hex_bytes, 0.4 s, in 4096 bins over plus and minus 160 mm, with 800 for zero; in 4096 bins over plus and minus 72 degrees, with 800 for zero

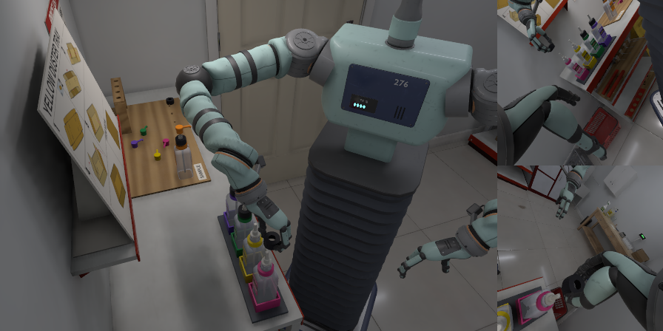R 61 623 485, 0 100 0, 75 0 -66, 28, tips 12 16 104, 18 57 105, 4 56 105. L 400 698 463, 0 100 0, 100 0 4, 81, tips 13 10 103, 18 -89 104, 3 -90 105. Base. Camera 879, 1 65 76, 100 -1 0

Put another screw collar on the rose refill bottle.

8067E5828800800800D748008008008008008008008008008127FF7F9800800800000800800800800800800800800800800800800
